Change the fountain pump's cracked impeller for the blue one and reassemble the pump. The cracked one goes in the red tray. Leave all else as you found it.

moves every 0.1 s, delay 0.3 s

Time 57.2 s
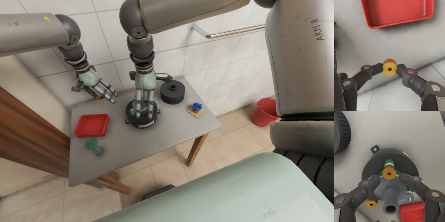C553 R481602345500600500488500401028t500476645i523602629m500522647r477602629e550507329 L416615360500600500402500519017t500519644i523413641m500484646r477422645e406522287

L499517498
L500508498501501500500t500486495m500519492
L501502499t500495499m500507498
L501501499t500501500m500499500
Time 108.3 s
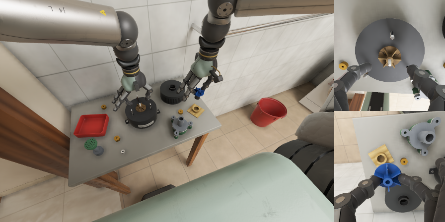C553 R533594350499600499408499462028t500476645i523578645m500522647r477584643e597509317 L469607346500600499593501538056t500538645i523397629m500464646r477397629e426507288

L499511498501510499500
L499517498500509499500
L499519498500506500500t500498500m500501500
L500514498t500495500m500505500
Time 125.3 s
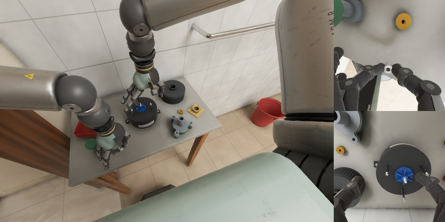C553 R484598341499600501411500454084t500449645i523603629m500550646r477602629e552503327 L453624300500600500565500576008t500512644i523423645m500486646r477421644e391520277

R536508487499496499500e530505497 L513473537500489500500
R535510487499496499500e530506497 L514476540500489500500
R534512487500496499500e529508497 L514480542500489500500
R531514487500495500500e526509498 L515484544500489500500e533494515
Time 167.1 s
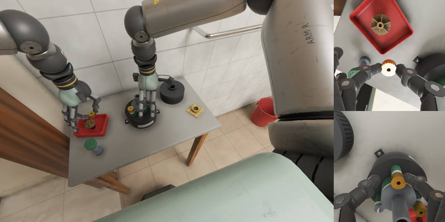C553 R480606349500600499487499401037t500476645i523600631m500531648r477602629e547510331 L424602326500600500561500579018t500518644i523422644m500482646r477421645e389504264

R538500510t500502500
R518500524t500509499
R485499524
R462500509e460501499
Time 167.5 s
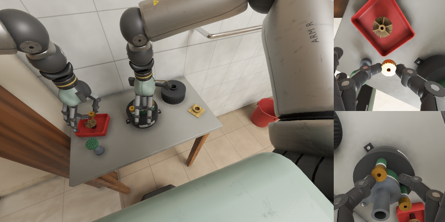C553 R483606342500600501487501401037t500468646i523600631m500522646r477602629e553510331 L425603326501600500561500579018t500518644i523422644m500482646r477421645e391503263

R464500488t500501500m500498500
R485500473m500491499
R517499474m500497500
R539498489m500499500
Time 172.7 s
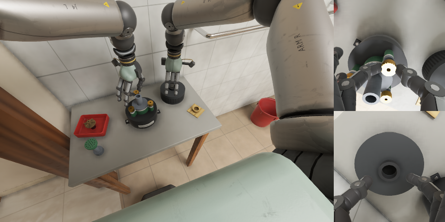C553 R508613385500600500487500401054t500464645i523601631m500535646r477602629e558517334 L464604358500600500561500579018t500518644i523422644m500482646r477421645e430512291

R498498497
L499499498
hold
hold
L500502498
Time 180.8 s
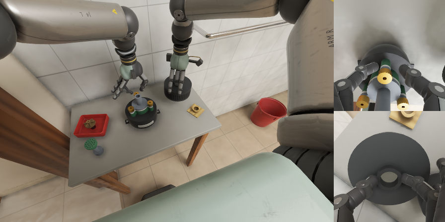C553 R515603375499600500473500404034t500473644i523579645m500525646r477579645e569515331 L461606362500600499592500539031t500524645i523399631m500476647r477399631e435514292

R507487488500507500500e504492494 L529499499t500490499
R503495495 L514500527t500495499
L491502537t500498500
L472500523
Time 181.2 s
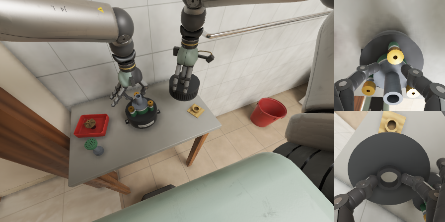C553 R520592367499600500464500407034t500473644i523579645m500525646r477579645e579507325 L466606353500600500592500539031t500527645i523399631m500478646r477399630e427509289

L469500497m500510498
L485498471m500503499
L508497459m500501500
L527499472
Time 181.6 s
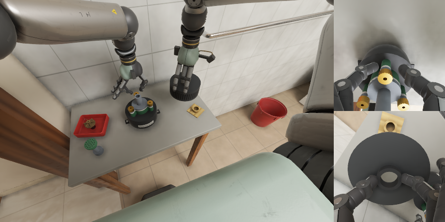C553 R520592366499600499462499408034t500473644i523579645m500525646r477579645e579505323 L461606362500600499592500539030t500524645i523399631m500476647r477399630e435514292

L529498499t500490498
L514500526t500496499
L491502537
L473500523
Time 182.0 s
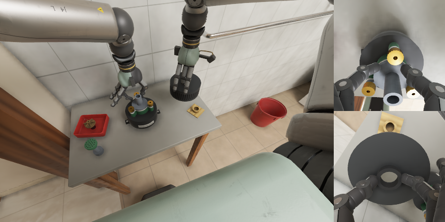C553 R521592366499600500462500407034t500473644i523579645m500525646r477579645e580505324 L466606353500600500592500539031t500526645i523399630m500478646r477399630e427509289

L470500496m500509498
L484498470m500503499
L508497459m500501500
L526499472t500496499
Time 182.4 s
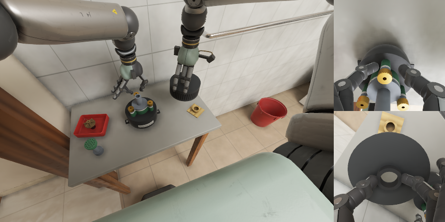C553 R520592366499600499462499407034t500473644i523579645m500525646r477579645e579505323 L461606362500600499592500538030t500524645i523399630m500476647r477399630e435514292

R501498497 L529498499t500490498
L514500526t500496499
L491502537
L472500522
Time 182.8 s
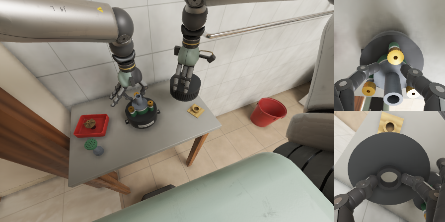C553 R521592366499600500462500407034t500473644i523579645m500525646r477579645e580505324 L466606353500600500592500539031t500526645i523399630m500478647r477399630e426509289

L468501496m500509498
L481498480m500503499
L502497476m500501500
L510498474t500499500
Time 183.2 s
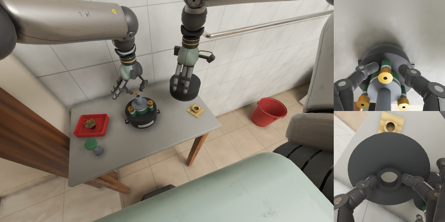C553 R520592366499600499462499407034t500473644i523579645m500525646r477579645e579505323 L461607362500600499592501538030t500524645i523399630m500476647r477399630e435514292

L512499471e493492494
L518498486t500490498
L527499506
L517501518t500497500
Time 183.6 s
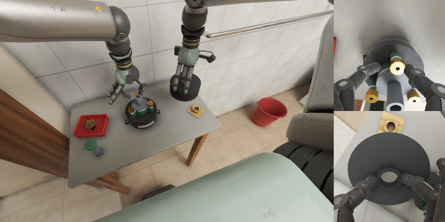C553 R521592366499600499462499407034t500473644i523579645m500525646r477579645e579505322 L462606353500600500592500539036t500532646i523399630m500478647r477399630e426510288

L499502520t500499500
L491500521t500501501m500501500
L490498523t500501500
L489499511m500511498
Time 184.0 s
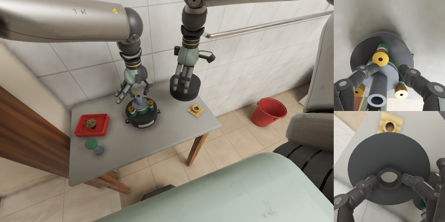C553 R521592366499600500462499407034t500473644i523579645m500525646r477579645e579505324 L469606356500600499592501539031t500523645i523399630m500474647r477399630e433511291

L486500495m500509498
L491498484m500502499
L500497481
L503498487m500498500
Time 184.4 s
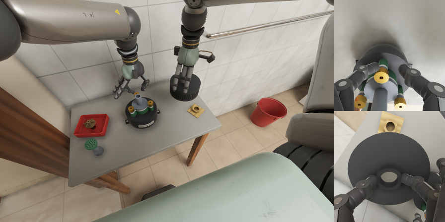C553 R521592366499600499462499407034t500473644i523579645m500525646r477579645e579505323 L464606363500600499592500538029t500524645i523399630m500477647r477399630e437514292

hold
L500500499
hold
hold
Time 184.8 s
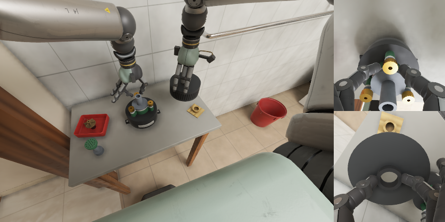C553 R521592366499600500462500407034t500473644i523579645m500525646r477579645e579505324 L464606358500600500592500538028t500524645i523399630m500478646r477398630e431511291

hold
R499498498 L499499498
R498499498
hold
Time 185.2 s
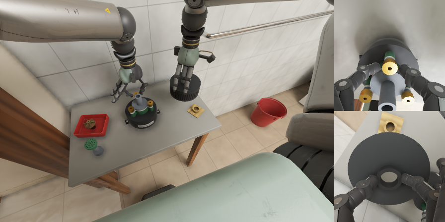C553 R521592366499600500462499407034t500473644i523579645m500525646r477579645e579505324 L464606357500600500592500538029t500524645i523399630m500478646r477398630e431511290

hold
hold
L499492498t500504500m500496500
R499498498 L498484497500499500500t500507500m500493500
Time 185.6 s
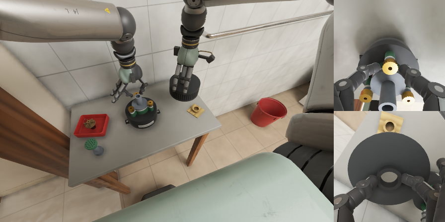C553 R520592366499600500462499407034t500473644i523579645m500525646r477579645e579505324 L464606357500600500592500538029t500524645i523399630m500478646r477398630e431511290

R494495496 L496478493500493500500t500510500m500490500
R486491494 L492475487500488500500t500510500m500490500
R474486489e477485497 L486477479501486500500
R464482485e469480495 L481483472500486500500
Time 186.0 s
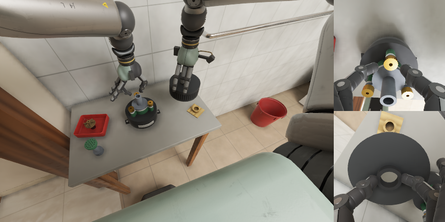C553 R520592366499600500462499407034t500473644i523579645m500525646r477579645e579505324 L463602357500600500592500540037t500528645i523399630m500474646r477398630e431509289

R457478482e466484497 L476491463500486500500
R453478481e464489499 L473496458500486500500
R452479481e460486494 L471501454499486500500
R453481481e458484490 L471505454499486500500
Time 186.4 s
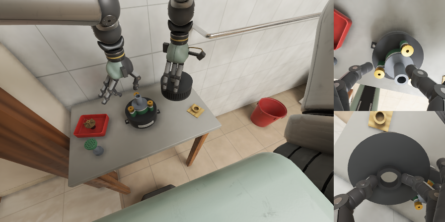C553 R508586361500600500462500407034t500473644i523579645m500525646r477579645e571500322 L457594348500600500581500558052t500536645i523399630m500466646r477398630e421503283

R452482481500501500500e457488491 L470509453500485500500
R453485481e458494493 L471511454500486500500
R457493482e462500495 L472514455499486500500
R465501485e469504498 L473516456499486500500
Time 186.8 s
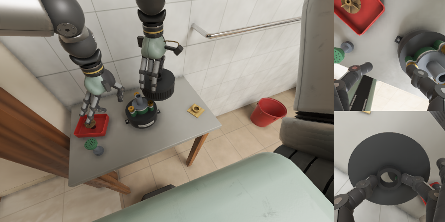C553 R488577354500600500462500408034t500473644i523579645m500525646r477579645e555493319 L445595329500600501567500574053t500536645i523399630m500465646r477398630e402501272

R479511491 L475518459499486500500
R490520495 L478519464499486500500
R498531498 L486517475499486501500
R501538499 L493513486499486501500
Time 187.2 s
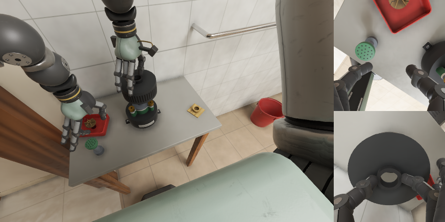C553 R471575348500600500461500408034t500473644i523579645m500525646r477579645e540492317 L433602310500600501549499587053t500536645i523399630m500465646r477398630e385505260

R502532500 L498507494500491501500
R502519500 L500501498
R502508498500500501500 L501498499500500500500
hold
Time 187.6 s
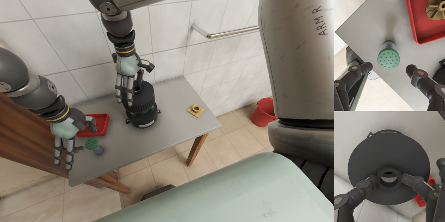C553 R469590347500600500461500408034t500473644i523579645m500525646r477579645e538498322 L427609301500600500531500595053t500536645i523399630m500465646r477398630e376511253

hold
hold
hold
hold
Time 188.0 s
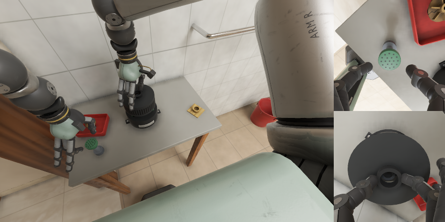C553 R469593347500600500461499408034t500473644i523579645m500525646r477579645e538501324 L427609301500600500530500595053t500536645i523399630m500465646r477398630e376511252

R502499500 L501500500
R503499501 L502500500
hold
L502499500
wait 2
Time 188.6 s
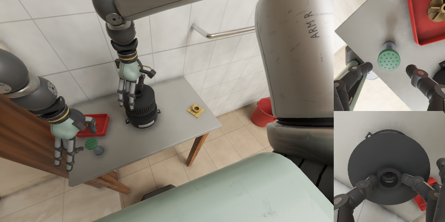C553 R469593347500600500461499408034t500473644i523579645m500525646r477579645e539501324 L427609301500600500530500595053t500536645i523399630m500465646r477398630e376511252

hold
R501501498
R501503498
R501503499
R501503499
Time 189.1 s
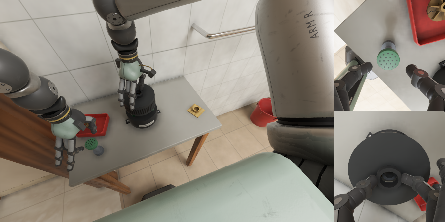C553 R469593347500600500461499408034t500473644i523579645m500525646r477579645e539501324 L427609301500600500530500595053t500536645i523399630m500465646r477398630e376511253

hold
R502501498
R502501499
R501501500
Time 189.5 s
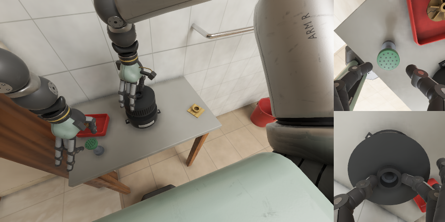C553 R469595347500600500461499408034t500473644i523579645m500525646r477579645e538502325 L427609301500600500530500595053t500536645i523399630m500465646r477398630e376511253

R500500501
R499500500
R500499497
hold
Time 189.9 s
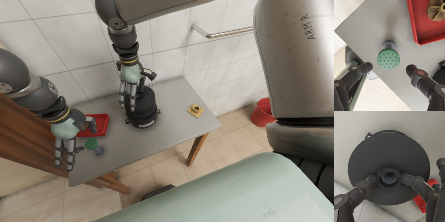C553 R469596347500600500461499408034t500473644i523579645m500525646r477579645e539503325 L427609301500600500530500595053t500536645i523399630m500465646r477398630e376511253

R503499498
R503500499
R502501500
R501502500
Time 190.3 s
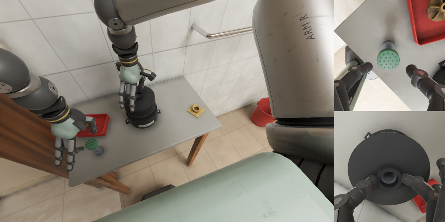C553 R469596347500600500461499408034t500473644i523579645m500525646r477579645e538503325 L427609301500600500530500595053t500536645i523399630m500465646r477398630e376511253

R500503500
R500504499e495501500
R501504499
R502504499
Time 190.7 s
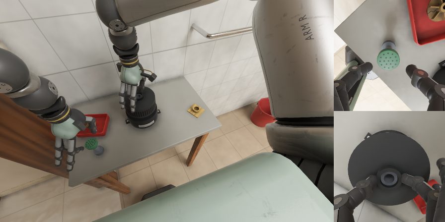C553 R469597347500600499461499408034t500473644i523579645m500525646r477579645e539503326 L427609301500600500530500595053t500536645i523399630m500465646r477398630e376511253

R501505499
R501505499
R501505499
R501504499
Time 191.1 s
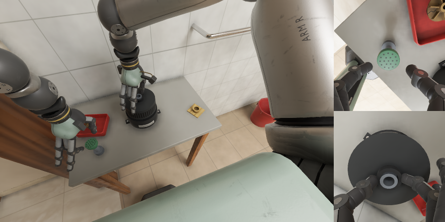C553 R469600347500600500461499408034t500473644i523579645m500525646r477579645e538504326 L427609301500600500530500595053t500536645i523399630m500465646r477398630e376511253

R501502499
hold
hold
R501500500500499500500t500509498m500486496 L501506498
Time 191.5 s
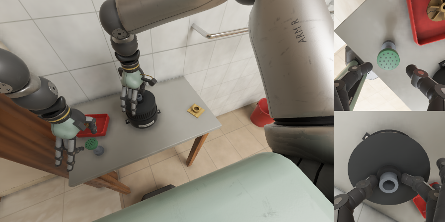C553 R469602347500600500461499408034t500473644i523579645m500525646r477579645e538505327 L427609301500600500530500595053t500536645i523399630m500465646r477398630e376511253

Rt500499500m500499500 L500514497
R501500499500499500500m500501500 L500526498e500511510
R501500499t500499500 L501535499t500498500i500499499m500501500r500499499
L501536499t500495500m500505500
R501499499t500499500m500501500 L501529499
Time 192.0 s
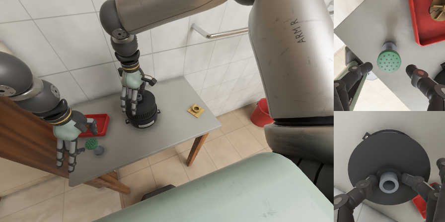C553 R469602347500600500462499407036t500472644i523579645m500526646r477579645e537506327 L427612301500600500530500595053t500536645i523399630m500465646r477398630e375513254

R501493499t500495500i500502499m500505500r500502499 L501518499t500495500m500505500
R501486499t500491500i500512493m500509500r500512494 L501509499t500495500m500505500
R503479498i500516490m500507500r500517490 Lt500495500m500505500
R507477496t500495500i500517489r500516490 Lt500495500m500505500
